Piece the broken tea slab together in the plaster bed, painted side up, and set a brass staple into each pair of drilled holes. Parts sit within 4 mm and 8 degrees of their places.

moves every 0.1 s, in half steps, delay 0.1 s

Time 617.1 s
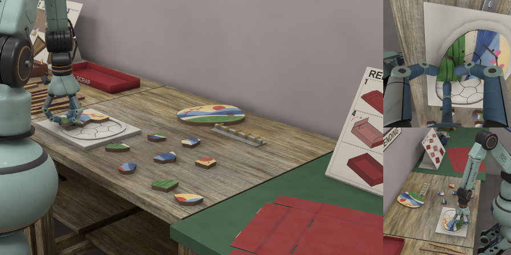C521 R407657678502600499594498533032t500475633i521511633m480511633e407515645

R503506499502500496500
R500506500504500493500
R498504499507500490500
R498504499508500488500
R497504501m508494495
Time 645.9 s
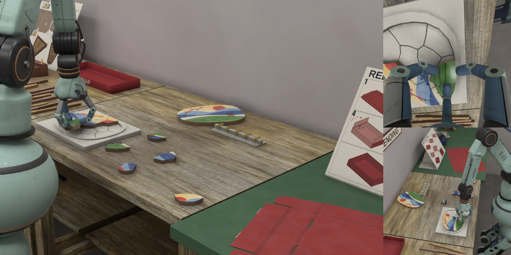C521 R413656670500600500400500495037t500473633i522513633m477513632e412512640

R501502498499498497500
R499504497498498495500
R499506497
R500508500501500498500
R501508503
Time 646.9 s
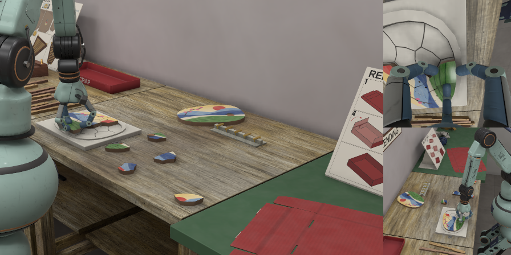C521 R413659670499600504400499494037t500473633i522513633m477513632e413514641

R503502499504500504500
R500500500t500508496m509495496
hold
hold
Rt500506497i493496497m507496497
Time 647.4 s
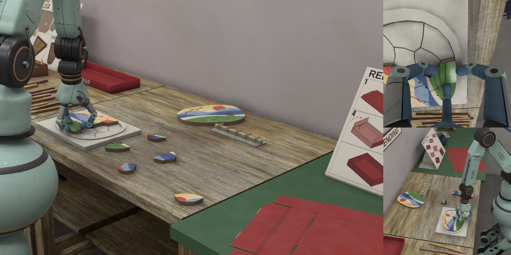C521 R413659670496600507400496494037t500473633i522514633m477513633e414514641

Rt500502499i498498499m502499499
Rt500499500i501500500m499500500
Rt500496500i503501500m497502500
Rt500495500i504502500m496502500
Rt500497500
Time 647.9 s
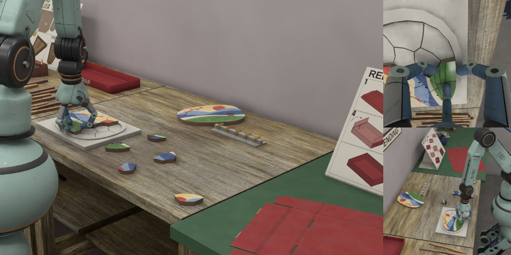C521 R413659670496600507400496494040t500471633i524514633m475514633e414514641

hold
hold
R500498500
R502486501
R511474501
R538468505
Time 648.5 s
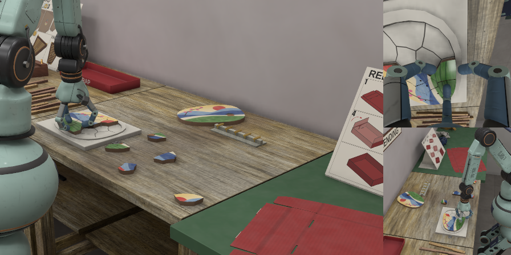C521 R414657670496600507400496494046t500469633i526516633m473515633e414513640

R570470508498498499500
R599482507496496498500
R618496506495496497500
R628500500496498496500
R631500490496498496500
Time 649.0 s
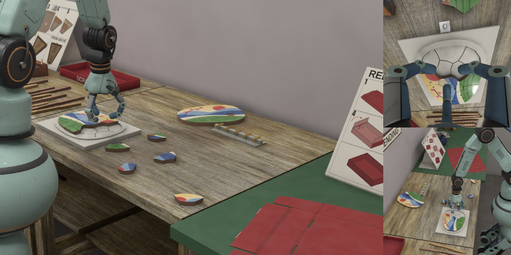C521 R438652672497600504400497491046t500469633i526516633m473515633e422511634

R631502481496496496500
R624504475496496496500
R607516474496498496500
R581528476
R554532482497498496500
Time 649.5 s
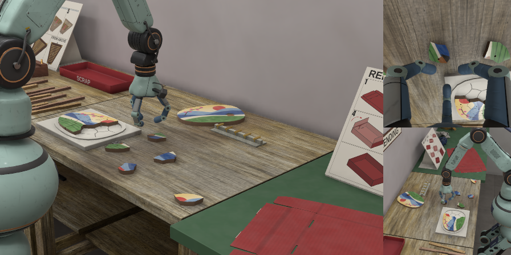C521 R470654666499600501401499489046t500469633i526516633m473515633e437518631

R530528488
R513516496
hold
hold
hold
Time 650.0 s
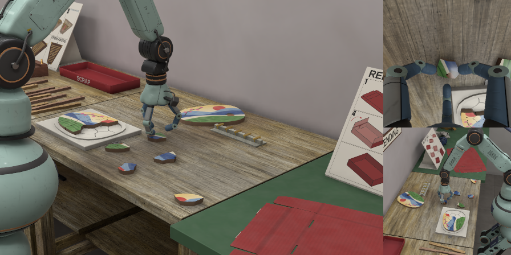C521 R476659664500600500401500488046t500469633i526516633m473515633e443523632

hold
R500506500t500498502i502501501m499501501
R500512500
R500516500t500498501
R498518499499500502500m499501500
R498516499
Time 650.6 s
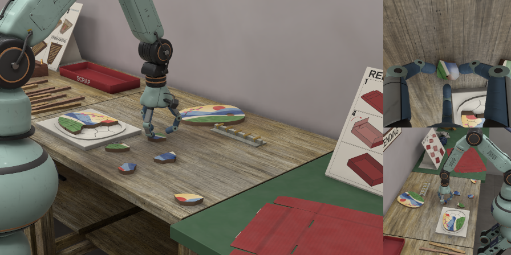C521 R476661664500600500401500488049t500467634i528516634m472516634e444524633

R500512500
R500508500
hold
hold
hold
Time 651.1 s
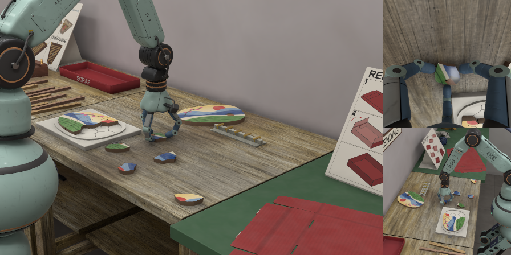C521 R476664664499600500401499488050t500467634i528517634m471517634e445526634

Rt500505499i496497499m504497499
hold
Rm504498499
Rt500499500i499499499m504498499
Rt500499500i496498498m504498498
Rt500503499i492496496m507496496
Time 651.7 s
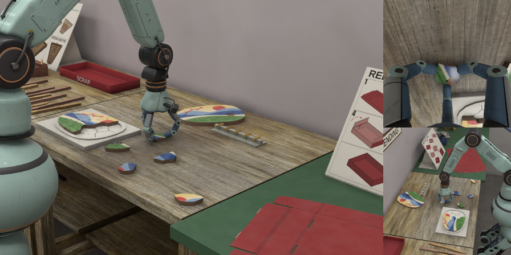C521 R476664664499600500401499488043t500470633i526514633m475514633e445526634

Rt500505497i490495495m508495495
Rt500502499i496498498m504498498
Rm503499499
hold
R500492500i497498499
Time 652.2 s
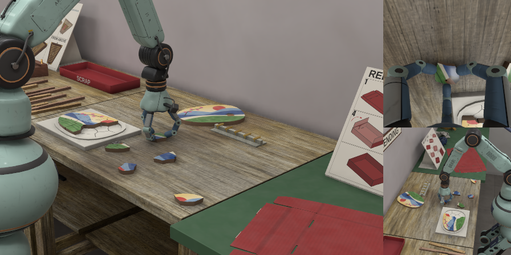C521 R476664664499600500401499488041t500470633i524513632m476513632e445526634

R500478500
R500466500500514500500t500503499m503498499
R497458501500536500500i496497498
R490458502500556500500t500504498i495497498m504497498
R480464504500572500500t500507496i492495497m507495497
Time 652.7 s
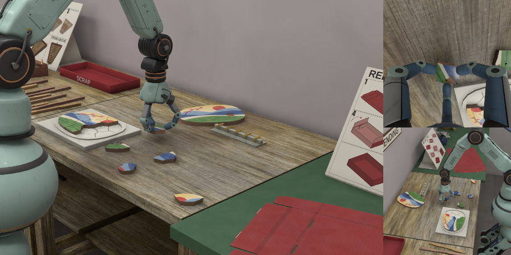C521 R475657664499600500400499501041t500470633i524513632m476513632e442521632

R471474503500578500500t500508496i491494497m508495497
R463484506500580500500i491493496m509494497
R459492506502582501500t500508496i490493495m509493496
R457498505502582501500
R456500507499582502500t500507496i491493494m508494495
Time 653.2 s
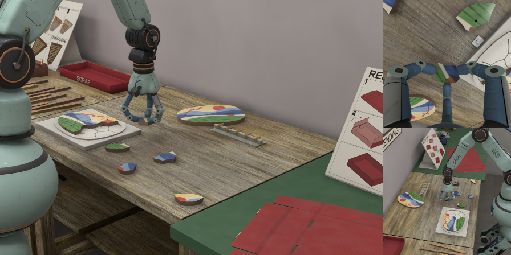C521 R466651665500600501432499573040t500470633i524513633m476513633e435516630

R456500507499582502500i492493495
R456500507500582500500t500507497m507494496
R456500507500582500500t500508496i491493494m508493495
R457500505501582503500t500509496
R459500506501582503500
